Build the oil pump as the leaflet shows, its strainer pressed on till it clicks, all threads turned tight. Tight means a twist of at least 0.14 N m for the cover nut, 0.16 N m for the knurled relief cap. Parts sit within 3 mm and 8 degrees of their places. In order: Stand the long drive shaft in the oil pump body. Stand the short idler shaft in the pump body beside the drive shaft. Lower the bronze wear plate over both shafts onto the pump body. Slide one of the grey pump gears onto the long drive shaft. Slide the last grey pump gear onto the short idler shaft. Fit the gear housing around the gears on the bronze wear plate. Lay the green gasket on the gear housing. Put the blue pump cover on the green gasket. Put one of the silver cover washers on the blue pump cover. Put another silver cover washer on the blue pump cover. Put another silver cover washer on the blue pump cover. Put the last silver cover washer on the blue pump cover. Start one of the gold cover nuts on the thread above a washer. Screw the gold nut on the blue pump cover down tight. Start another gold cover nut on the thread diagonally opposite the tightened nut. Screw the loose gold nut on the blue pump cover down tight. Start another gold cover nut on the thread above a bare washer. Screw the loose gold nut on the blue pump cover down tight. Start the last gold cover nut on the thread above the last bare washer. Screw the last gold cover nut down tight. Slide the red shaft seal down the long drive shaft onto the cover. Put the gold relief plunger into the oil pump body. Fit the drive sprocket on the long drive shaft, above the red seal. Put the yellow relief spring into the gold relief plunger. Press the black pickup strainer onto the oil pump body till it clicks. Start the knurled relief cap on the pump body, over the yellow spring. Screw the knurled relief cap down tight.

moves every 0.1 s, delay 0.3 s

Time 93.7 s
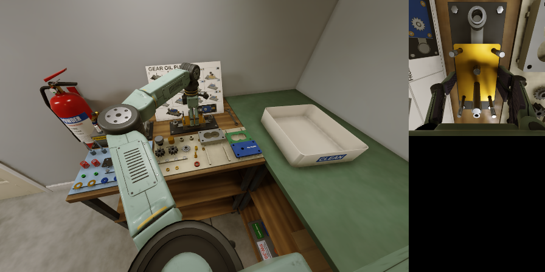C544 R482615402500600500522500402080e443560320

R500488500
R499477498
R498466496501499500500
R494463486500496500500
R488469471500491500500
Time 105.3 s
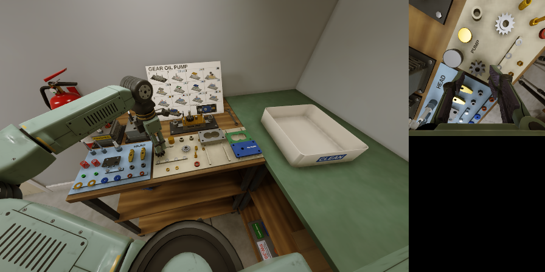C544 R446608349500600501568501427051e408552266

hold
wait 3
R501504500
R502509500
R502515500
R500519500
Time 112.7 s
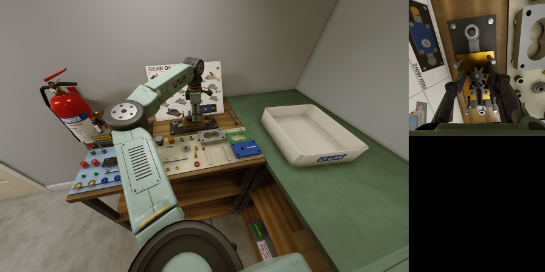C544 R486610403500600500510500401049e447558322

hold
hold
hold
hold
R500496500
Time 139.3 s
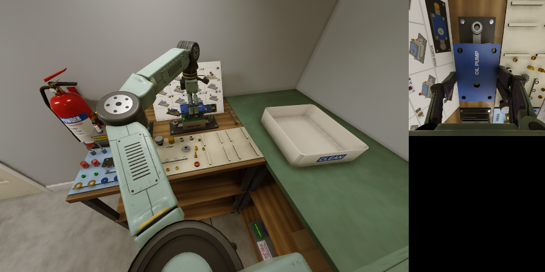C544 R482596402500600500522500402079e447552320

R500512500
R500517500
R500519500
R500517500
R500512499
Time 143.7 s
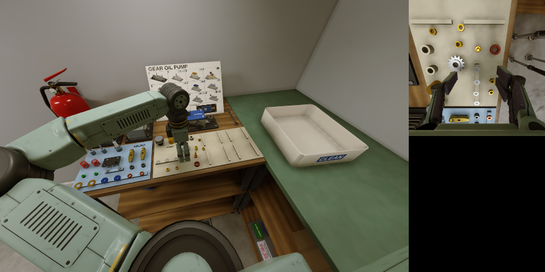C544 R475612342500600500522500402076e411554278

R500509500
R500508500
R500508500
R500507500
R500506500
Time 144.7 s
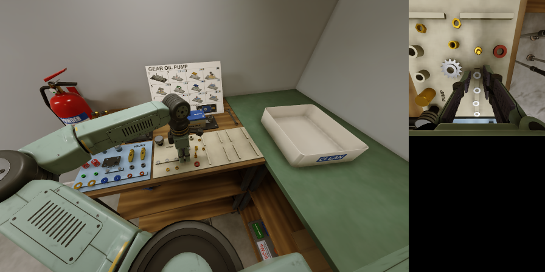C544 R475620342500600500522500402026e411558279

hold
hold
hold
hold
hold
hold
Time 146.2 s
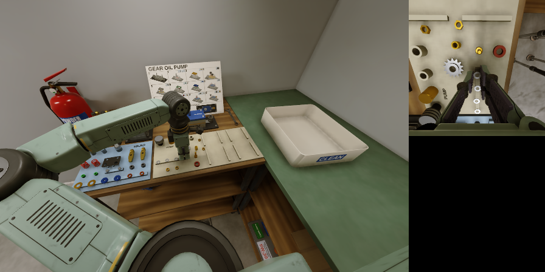C544 R475617342500600500522500402013e411557279

R511478545
R512481547
R512483548
R512485547
R512487548
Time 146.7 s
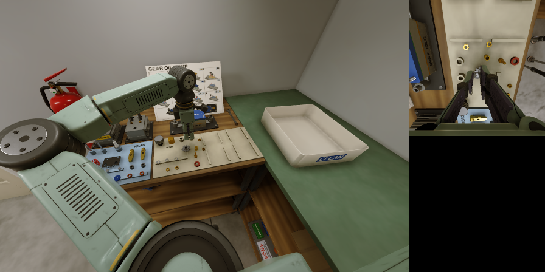C544 R480604362500600499522499402013e420552293

R512489549
R512491549
R512493549
R511497549
R511504546
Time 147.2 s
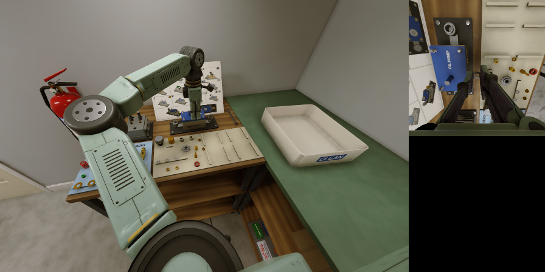C544 R487597388500600499522499402013e437550312

R508509536
R504513520
R501512508
R499508503
hold
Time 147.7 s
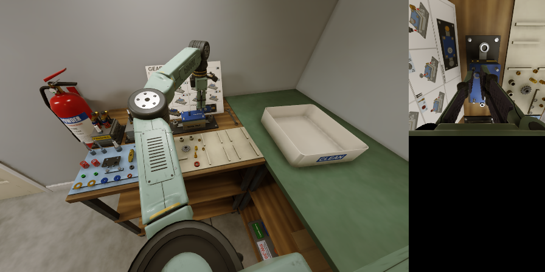C544 R492597411500600499522499402013e461553327

hold
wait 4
R500502500
R500504500
R500507500
R500508500
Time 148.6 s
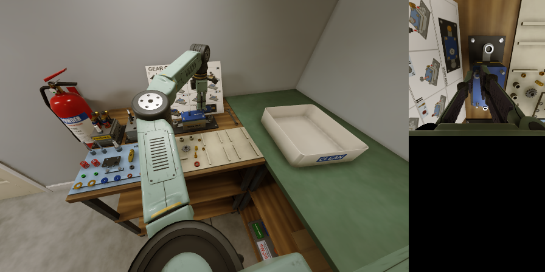C544 R492600412500600500522500402013e462555328

R500508500
R500507500
R500504500
hold
hold
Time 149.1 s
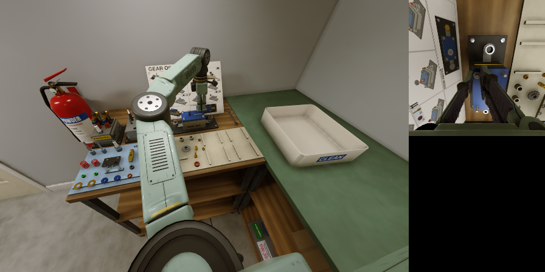C544 R492603412500600500522500402013e461556328

R500500500500500500512
hold
hold
hold
R500499500
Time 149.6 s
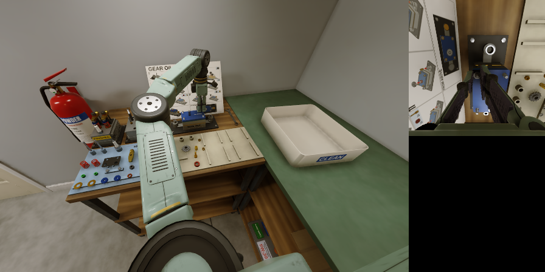C544 R492604412500600500522500402014e461557328

R500492499
R498485495
R493480482
R487480468
R484486457
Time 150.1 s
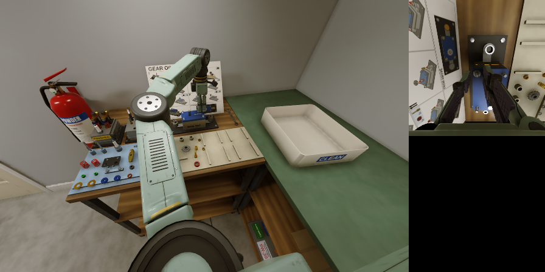C544 R492602412500600500522500402026e461556328

R482493451
R481499449
R481502448
R481505449
R481507450
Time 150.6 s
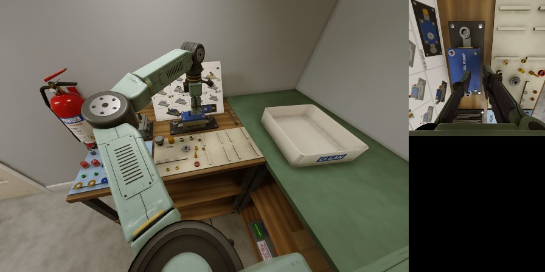C544 R485595392499600501522501402026e443550316

R481510449
R482512450
R482514450
R482517451
R483521455
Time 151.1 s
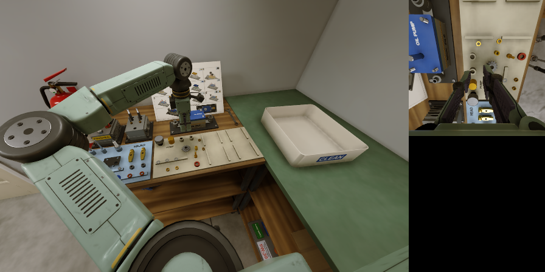C544 R475599365500600501522501402026e422549295

R486523461
R491522474
R496518488
R499511496
R499504499
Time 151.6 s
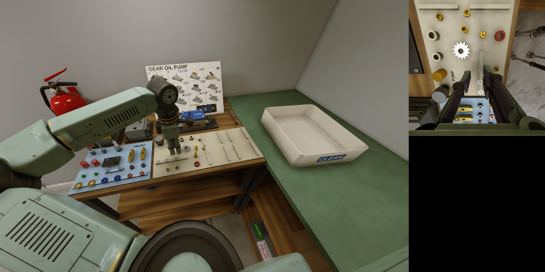C544 R466609341500600501522501402026e410554273

hold
R500500500
hold
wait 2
R500504500
R501509500
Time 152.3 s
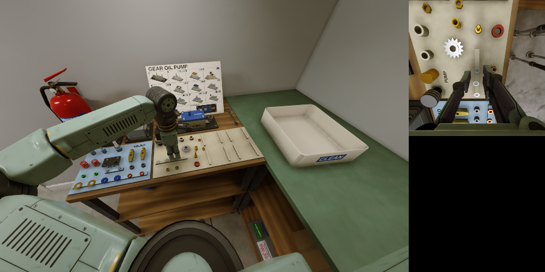C544 R466613339500600500522500402026e408556270

R501513500
R500515500
R500513500
R500509500
hold
hold
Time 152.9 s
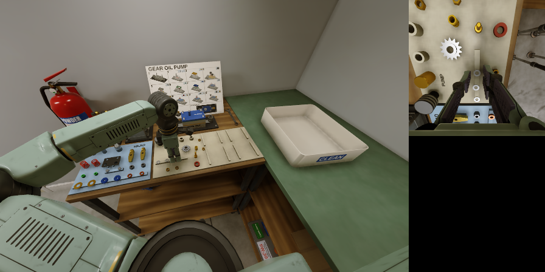C544 R466618339500600500522500402026e408558270

hold
R500500500500500500485
hold
hold
hold
hold
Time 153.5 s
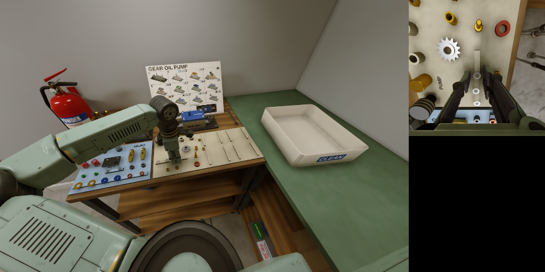C544 R466620339500600500522500402026e408559271

hold
hold
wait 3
R500495501
R500488503
R501480512
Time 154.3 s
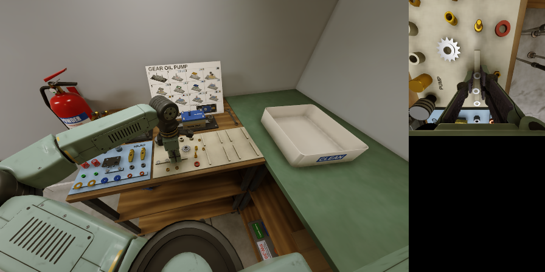C544 R466620339500600500522500402013e408559271

R501473525
R501472538
R501474546
R501477550
R501480551
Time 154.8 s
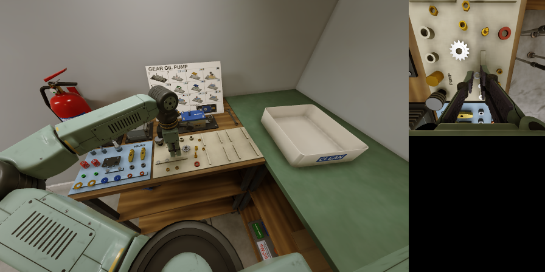C544 R466614343500600500522500402013e410556275

R501482553501500500500
R501485552
R501487554
R501490555
R501495553
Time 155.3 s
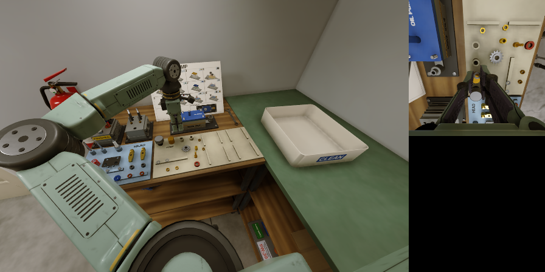C544 R467600371501600499522499402013e421551295

R501501551
R501508541
R500513524
R499513510
R499508503
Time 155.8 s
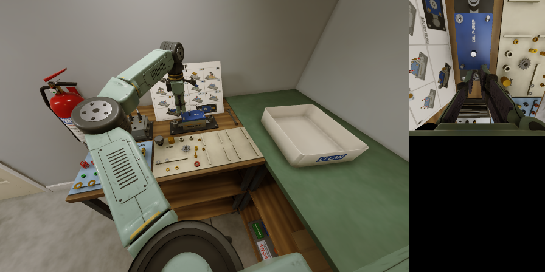C544 R467595400501600499522499402013e441552316

hold
hold
hold
hold
hold
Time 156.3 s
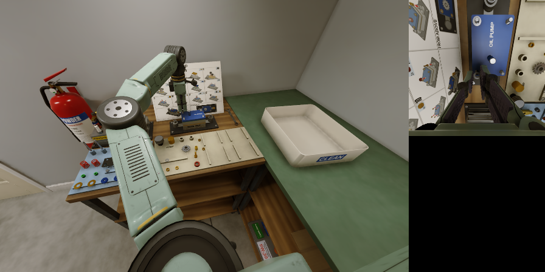C544 R468600406500600500522500402013e446555320

hold
R500502501
R500504501
R500507500
R500508500
R500508500
R500507500
hold
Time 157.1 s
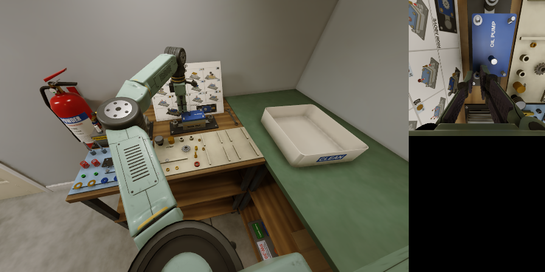C544 R468602406500600500522500402013e445556320

hold
hold
R500500500500500500512
hold
hold
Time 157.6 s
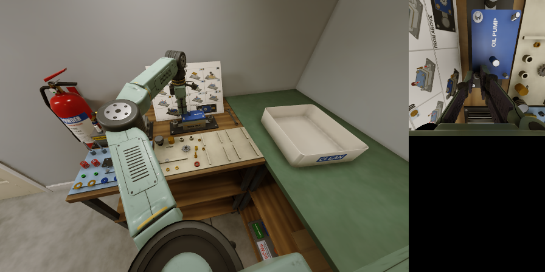C544 R467604406500600500522500402013e445557320

hold
hold
hold
R500496499
R500490498
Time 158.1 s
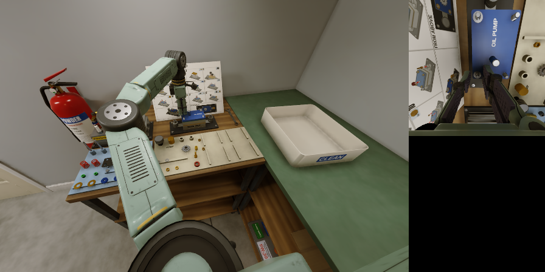C544 R467604406500600500522500402026e445557320

R499484490
R496482476
R493484463
R492490456
R491496451
R492499450
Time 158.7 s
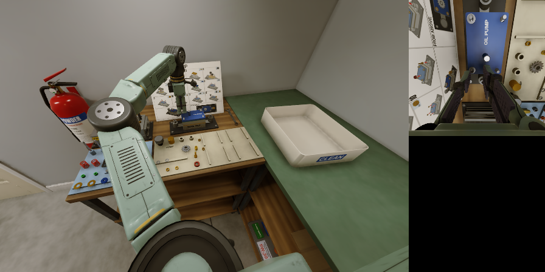C544 R467599401500600500522500402026e441553316

R492502450
R492504450
R492507450
R491509451
R492512452
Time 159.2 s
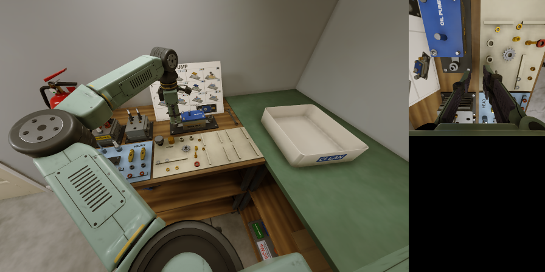C544 R463596376500600501522501402026e423550296

R492515451
R493519455
R493524461
R496525473
R498521486
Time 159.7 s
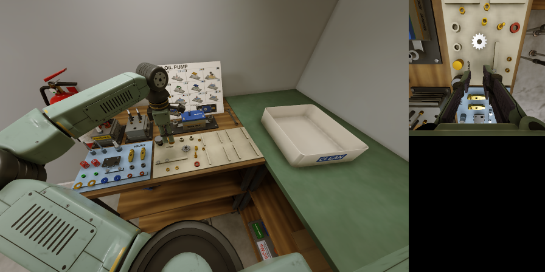C544 R458602350500600501522501402026e411552274

R499514495
R500506499
R500502500
hold
hold
